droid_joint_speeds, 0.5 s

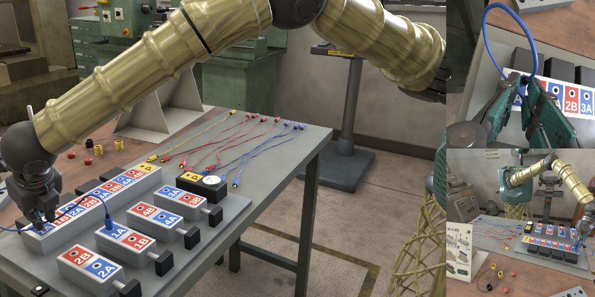R joints 116 2 -28 64 -10 -49 68, 915 -584 96, -4 -53 -85, -96 -21 17, 14. Torso joints 635. Camera 1036 171 548, -57 -71 -42, -77 63 -1

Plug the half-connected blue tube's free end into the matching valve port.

[-0.12, 0.01, -0.06, -0.24, 0.10, -0.32, 0.24, 1.00, 0.000]
